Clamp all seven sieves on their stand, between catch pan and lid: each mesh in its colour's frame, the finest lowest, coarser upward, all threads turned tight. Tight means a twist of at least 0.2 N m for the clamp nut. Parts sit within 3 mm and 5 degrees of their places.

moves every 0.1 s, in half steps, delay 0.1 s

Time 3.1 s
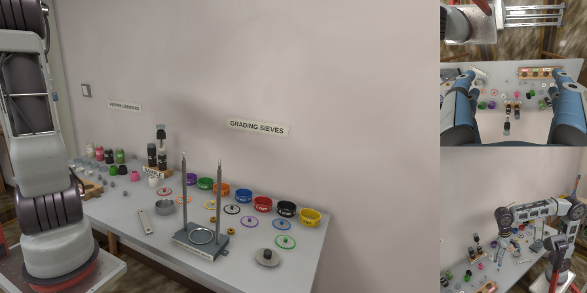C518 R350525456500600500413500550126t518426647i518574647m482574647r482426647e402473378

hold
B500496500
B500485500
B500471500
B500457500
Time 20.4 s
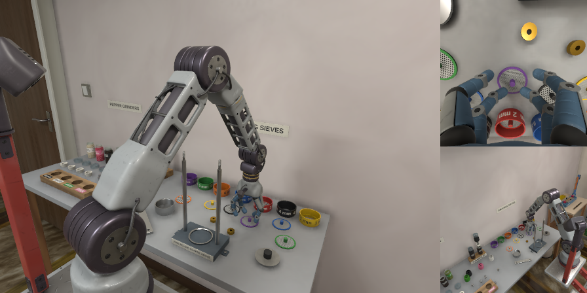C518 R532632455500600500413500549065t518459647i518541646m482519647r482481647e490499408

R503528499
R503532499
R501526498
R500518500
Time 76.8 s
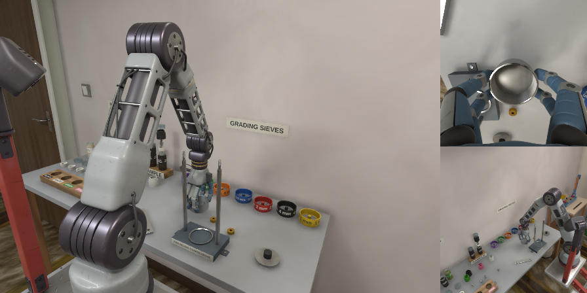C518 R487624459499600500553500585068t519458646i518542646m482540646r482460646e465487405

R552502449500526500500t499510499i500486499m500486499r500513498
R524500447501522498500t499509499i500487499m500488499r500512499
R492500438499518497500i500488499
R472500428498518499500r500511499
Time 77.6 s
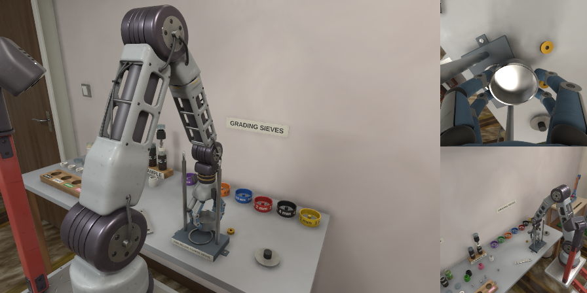C518 R492624432500600501580499561068t518458646i518542647m482541646r482460647e466481391

R491500479
hold
R500500500500500500500
hold
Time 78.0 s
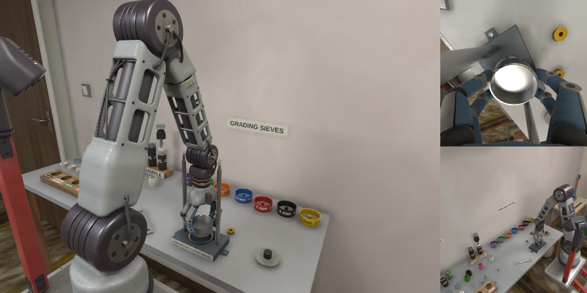C518 R489624426500600500584500555068t518458646i518542647m482541646r482460647e465480387

hold
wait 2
R499510497
R499518495
R499520495
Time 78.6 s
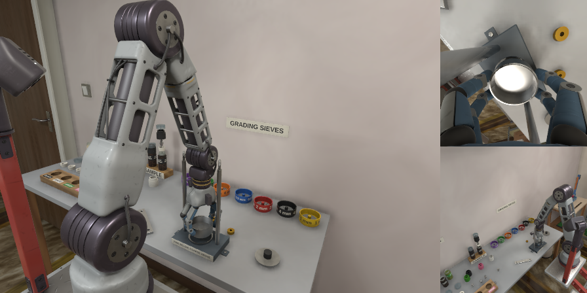C518 R489626426500600500584500555068t518458646i518542647m482541646r482460647e465480388

R498516496
R499516497
R500514500
R500508500
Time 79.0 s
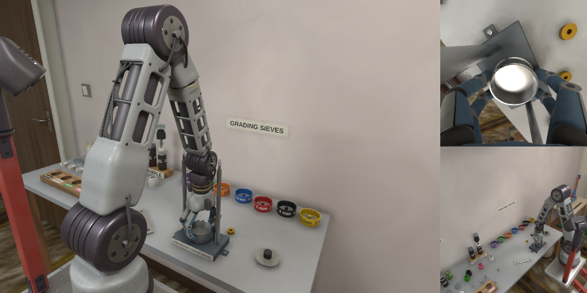C518 R489629425500600500584500555068t518458646i518542647m482541646r482460647e467481391

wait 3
R500502500t500505500i500493500m500494500r500506500
Rt500501500i500499500m500499500r500501500
Rt500499500i500501500m500501500r500499500
hold
Rt500499500i500501500m500501500r500499500
R500498500t500499500i500501500m500501500r500499500
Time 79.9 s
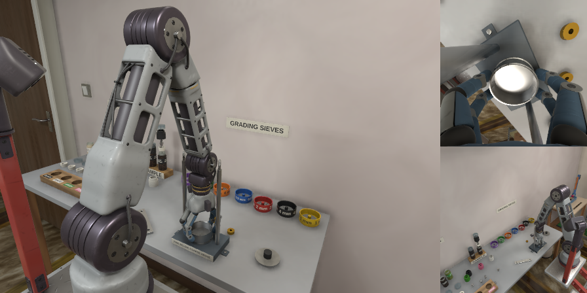C518 R489630425500600500584500555072t519456646i518544647m482543646r482458647e468482392

R500484500t500495500i500505500m500505500r500495500
R500468500t500494500i500506500m500507500r500493500
R501460505t500496500i500504500m500505500
R506464513500496500500t500499500i500501500
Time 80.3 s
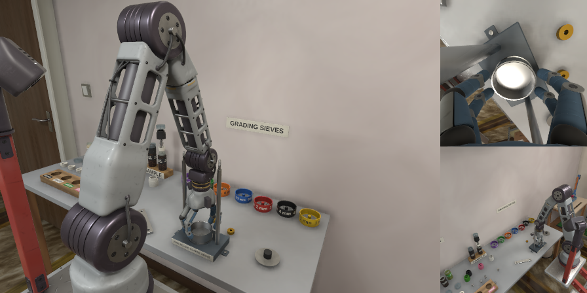C518 R489626425500600500584500555082t519451646i518549647m482548647r482453647e466480389

R514478529500488500500
R520492546500482500500
R532500569500478500500
R542500584500476500500
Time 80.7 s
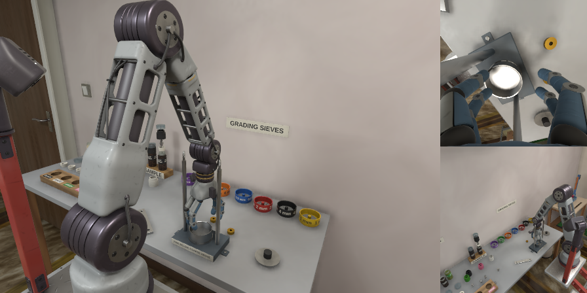C518 R492622433500600500578500562082t519451646i518549647m482549647r482451647e465480388

R551502592500478500500
R553502593500482500500
R554502594502486501500
R554502594503488499500
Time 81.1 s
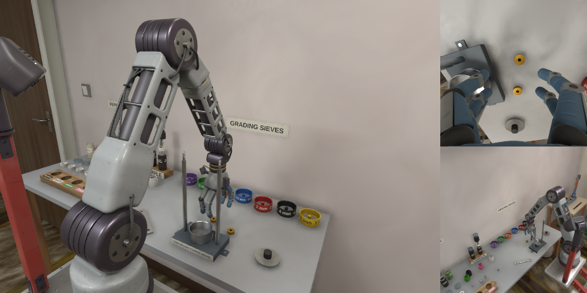C518 R503622452500600499568501573082t519451646i518549647m482549647r482451647e471486400

R555504592501490498500
R555506592500492500500
R555506592500492500500
R555504592503492499500
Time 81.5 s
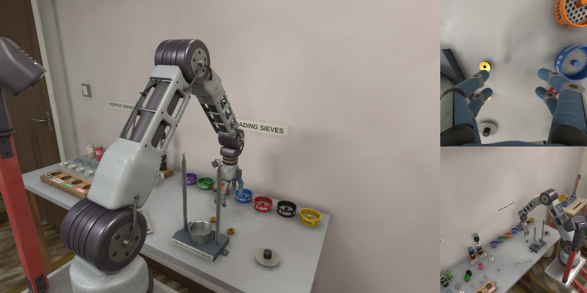C518 R515623472499600499563501578082t519451646i518549647m482549647r482451647e478495412

R554504594503492499500
R554506591501494498500
R551510585501494498500
R543512573503494499500
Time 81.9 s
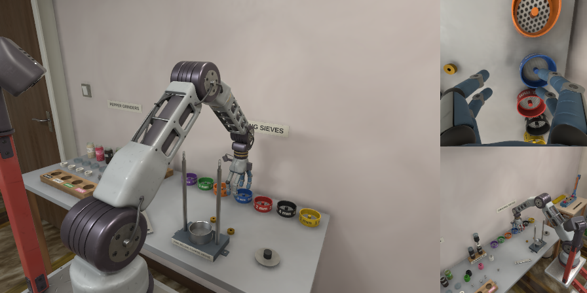C518 R526624491500600499558500581082t519451646i518549647m482549647r482451647e485507423

R532516553502496501500
R519516532500498500500
R508510514
R501504503
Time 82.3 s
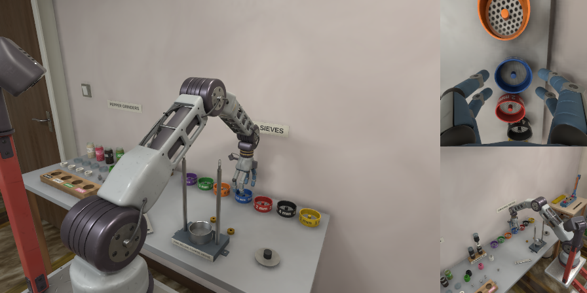C518 R532627501500600499556501583082t519451646i518549647m482549647r482451647e489518431

hold
hold
R500500500
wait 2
R501514498
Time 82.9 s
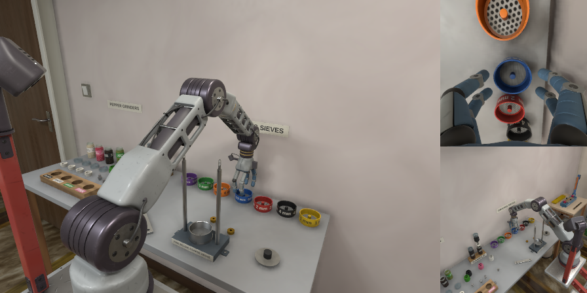C518 R532627501500600500556500583082t519451646i518549647m482549647r482451647e489519431

R504526498
R504532498
R502528497
R499528497
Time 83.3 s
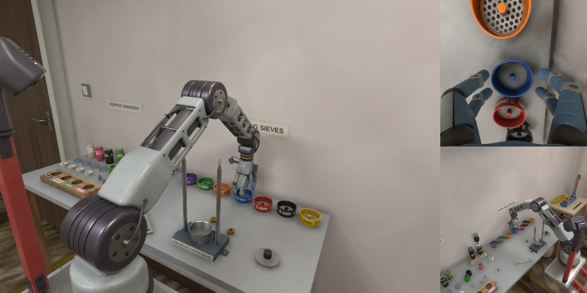C518 R533631501500600500556500583082t519451646i518549647m482549647r482451647e490521432

R500524500
R500516500
hold
hold
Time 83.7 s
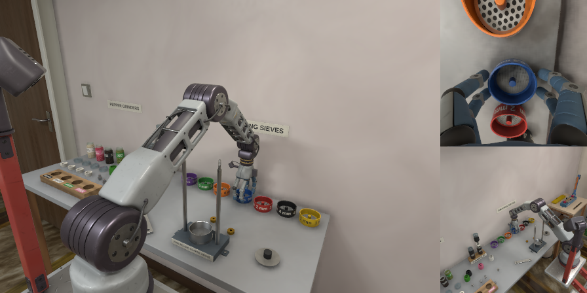C518 R533636501500600500556500583082t519451646i518549647m482549647r482451647e491523433

hold
R499500502500498500500t500505500i500497500m500496500r500503500
Rt500506500i500495500m500495500r500505500
R500500500i500495500m500495500r500505500
Rt500503500i500495500m500495500r500505500
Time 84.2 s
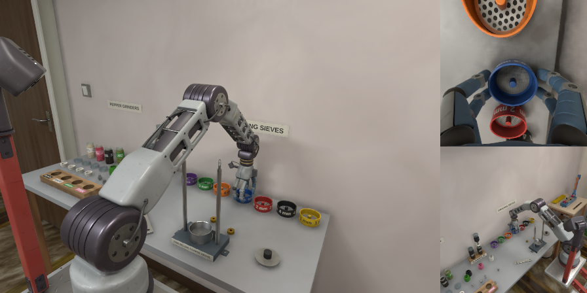C518 R533636501500600500556500583075t519456646i518546647m482545646r482455647e491523433

Rt500503500i500495500m500496500r500504500
R500496500t500507499i500490499m500490499r500510499
R500482500t500521496i500470494m500470494r500529494
R500466500t500533492i500454486m500455486r500545486
R498454499t500528494i500460489m500461489r500539489
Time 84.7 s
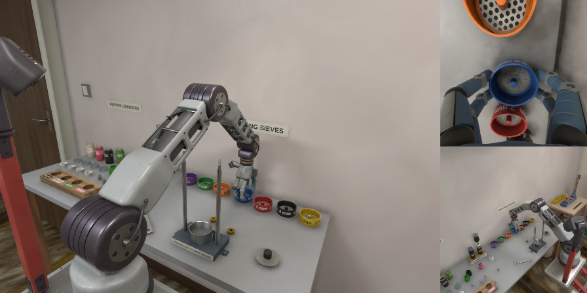C518 R533635501500600500556500583067t519459646i518542646m482540646r482459646e491522433

R497450494500502500500t499521496i500469493m500471493r500530493
R487454479t499514498i500479497m500480497r500520497
R476460461500504500500t499509499i500485498m500486498r500514498
R462470439500506500500t499506500i500489499m500490499r500510499
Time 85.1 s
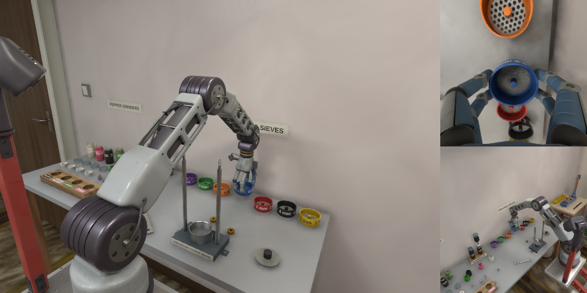C518 R532625499500600500556500583066t519459646i518542646m482540646r482460646e489516429

R451478421500506500500t500505500i500492500m500493500r500507500
R445484411500506500500
R445488408499508502500t500510499i500487499m500488499r500513499
R445488408499508502500t499513498i500482497m500483497r500518497
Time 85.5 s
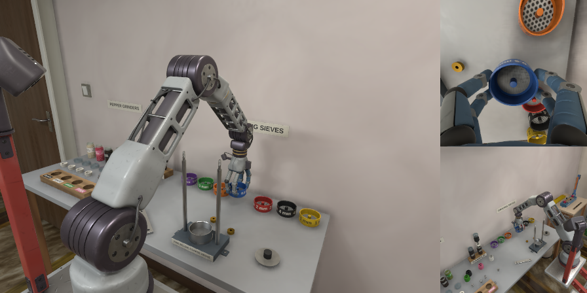C518 R522620483500600501560499580068t519458646i518542647m482541647r482459647e482502418

R444488410498508499500i500481497m500482497r500518497
R444490410498508499500t499511499i500482498m500484498r500516498
R444492410499510502500t500509499i500485498m500486498r500514498
R446492409499512502500t500508500i500487499m500488499r500512499
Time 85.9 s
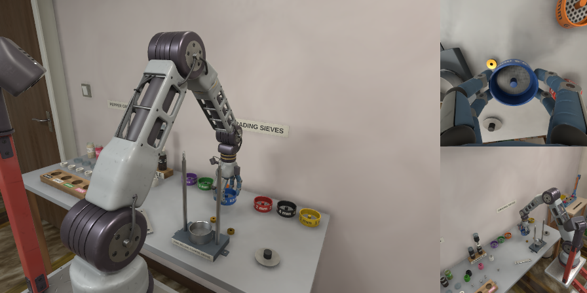C518 R510618464501600500564499577067t519459646i518542646m482540647r482460647e474490406

R447492407499512502500t500507500i500489499m500489499r500510499
R447494407500516500500m500490499
R449496408498520499500t499509499i500487499m500488499r500513499
R455500414497522501500t499511498i500485498m500486498r500515498
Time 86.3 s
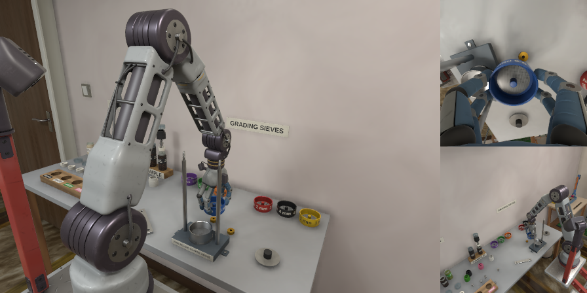C518 R498617444500600501572499570068t519458647i518542647m482540647r482459647e467482392

R462500422499524502500i500484498m500485498r500516498
R473500443499520502500t500511499i500485498r500515498
R483498462500514500500t500510499m500487498r500514498
R492500482498508499500t500509500i500487499r500513499
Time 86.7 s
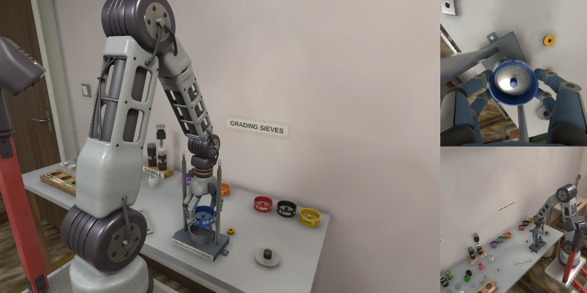C518 R490617428500600500582500558067t519458646i518542646m482540647r482459647e461477382

Rm500488499r500512499
Rt499508499i500488499m500489499
Rt499509499i500487499m500488499
Ri500486498m500487498r500514498
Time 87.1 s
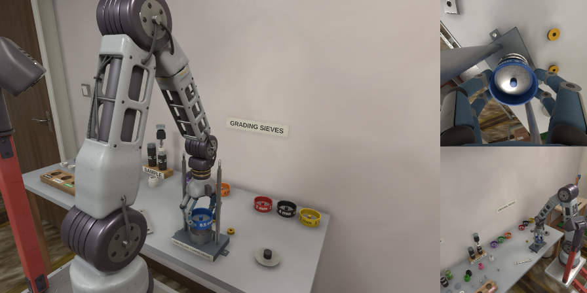C518 R489617426500600500584500555068t519458647i518542647m482540647r482459647e460477380

Rt500510499
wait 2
R500510500i500487499
R501522498
R501524498t499509499m501488499r501513499
R500518500
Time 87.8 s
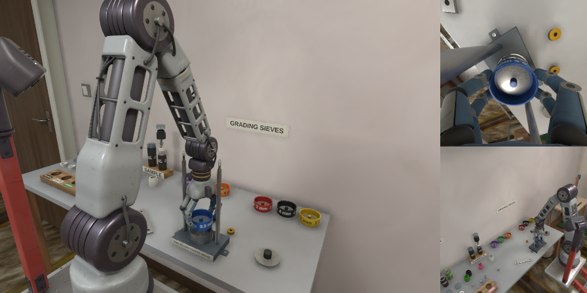C518 R489619426500600500584500555068t519458647i518542646m482540646r482459647e461477382

R500516500
R500514500
R500508500
hold
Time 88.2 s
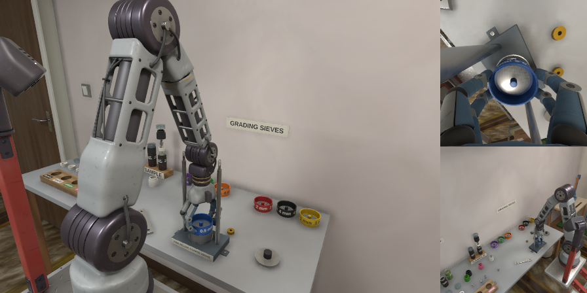C518 R489623426500600500584500555068t519458647i518542647m482540647r482459647e463479386

R500502500
hold
Rt500507499i500490499m500490499r500510499
Rt500502500i500497500m500497500r500503500
Rt500499500i500501500m500501500r500499500
hold
Rt500499500i500501500m500501500r500499500
Rt500499500m500501500r500499500
R500498500t500497500i500503500m500503500r500497500
R500482500t500494500i500506500m500507500r500493500
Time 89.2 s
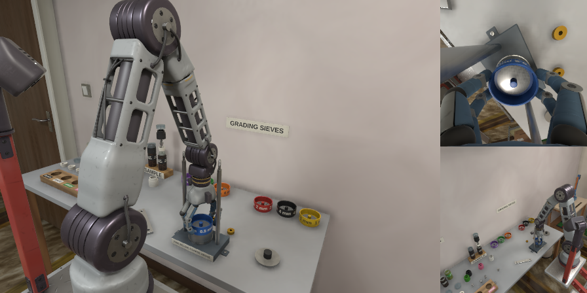C518 R489623426500600500584500555073t519456647i518544646m482543647r482457647e464479386

R499466502t500495500i500505500m500506500r500494500
R501462505502498501500t500498500i500502500
R506466513500494500500r500499500
R514478529500488500500
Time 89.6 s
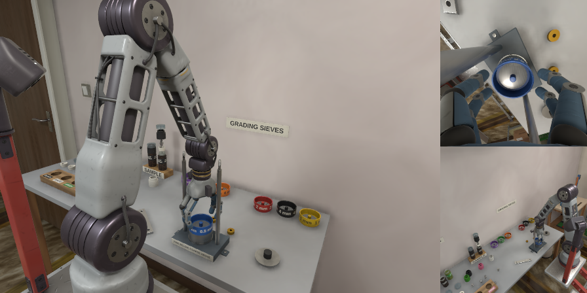C518 R489617426500600500583500555082t519451647i518549647m482549647r482451647e461477381

R520490549500482500500
R533500570499478502500
R543502582500476500500
R551504580500480500500
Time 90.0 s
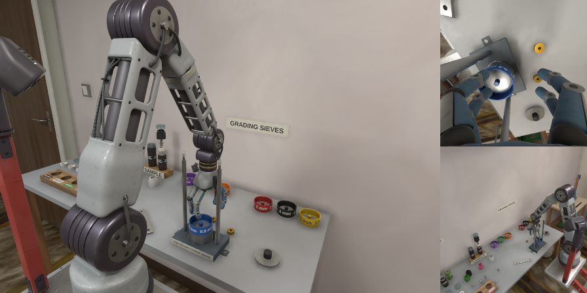C518 R495614438500600500575500566082t519451647i518549647m482549647r482451647e463479385

R558502568500484500500
R575506555500488500500
R590508540503490499500
R602510527503492499500
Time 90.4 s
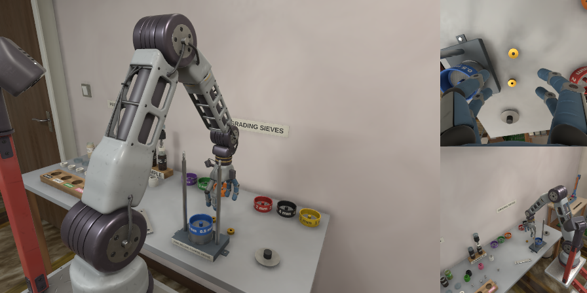C518 R509615451500600499567501574082t519451647i518549647m482549647r482451647e471484396

R606510517
R608512514500496500500
R609512512500494500500
R609512512
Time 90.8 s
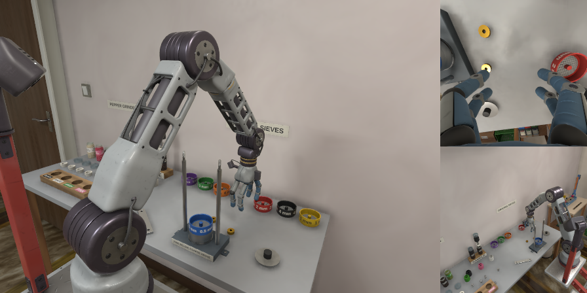C518 R531617455499600500564501577082t519451647i518549647m482549647r482451647e484492402

R607510511499496497500
R607512511499494497500
R607512511501494498500
R607512511
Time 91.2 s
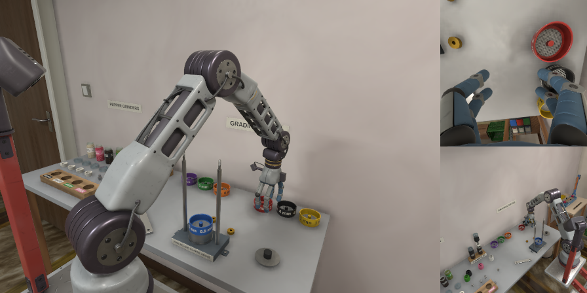C518 R554620458500600499560501580082t519451647i518549647m482549647r482451647e497501406

R607512511501496498500
R609512512501494498500
R607512511
R601516510500496500500
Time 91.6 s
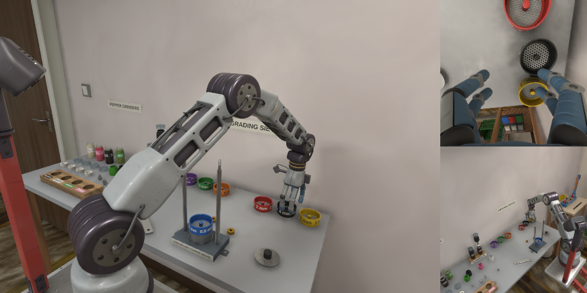C518 R577622460500600500558500582082t519451647i518549647m482549647r482451647e510514408

R587518509500496500500
R562520508
R536518505501498498500
R515512502
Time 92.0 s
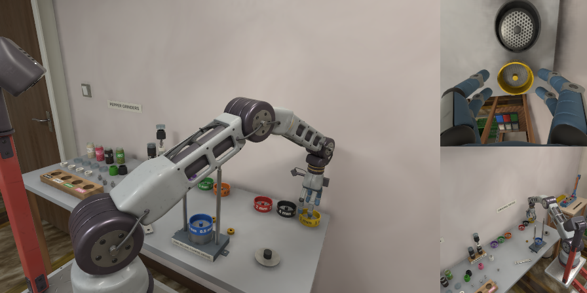C518 R593626461499600500556501583082t519451647i518549647m482549647r482451647e521530411

R504504500
hold
hold
hold
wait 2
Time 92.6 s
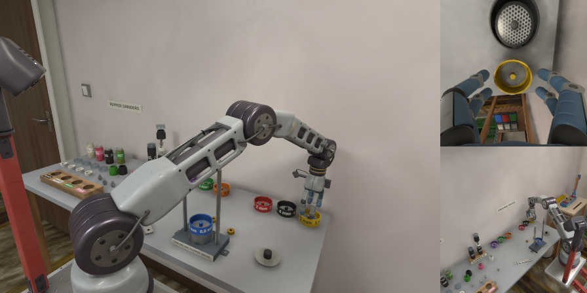C518 R594627461500600500556500583082t519451647i518549647m482549647r482451647e522532411

R503512499
R504526498
R502532497
R501528498
R501526498
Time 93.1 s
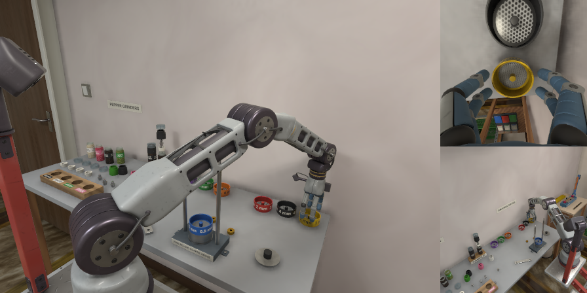C518 R595631461500600500556500583082t519451647i518549647m482549647r482451647e523534411

R501524498
R500516500
hold
hold
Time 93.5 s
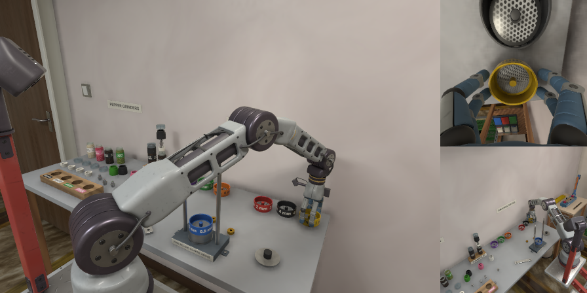C518 R595636461500600500556500583082t519451647i518549647m482549647r482451647e524536412

R500498500
Rt500502500i500498500m500498500r500501500
Rt500505500i500495500m500495500r500505500
Ri500495500m500495500
Ri500495500m500495500r500505500
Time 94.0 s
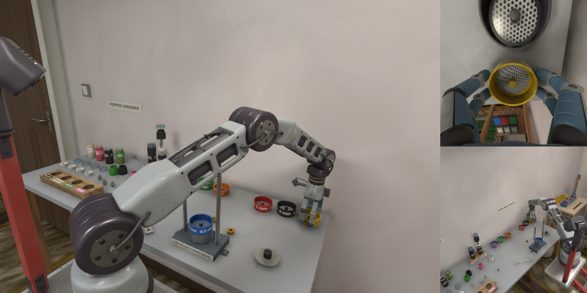C518 R595636461500600500556500583076t519454647i518546647m482546647r482454647e524536412

Rt500502500i500495500m500495500r500505500
Rt500503500
R500498500t500506499i500491499m500491499r500509499
R500482500t500520497i500471494m500471494r500529494
R500464500t500532493i500454486m500455486r500545486
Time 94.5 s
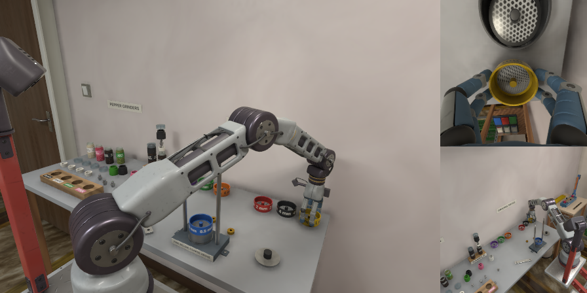C518 R595636461500600500556500583069t519457646i518543646m482542646r482458647e524536412

R497450501t499529494i500459488m500460488r500541488
R491450499t499522496i500468493m500469493r500532493
R471452497500502500500t499515498i500477496m500479496r500523496
R450460494t499511499i500483498m500485498r500517498
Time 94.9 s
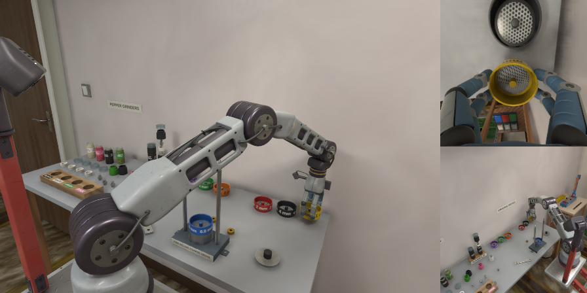C518 R594627461500600500556500583066t519459646i518541646m482539646r482459646e522531410

R423468493500504500500t499508500i500487499m500489499r500513499
R406476492500504500500t499507499i500489499m500490499r500511499
R395480490500504500500i500488499m500489499r500512499
R391482488499504502500t500511499i500484498m500485498r500516498
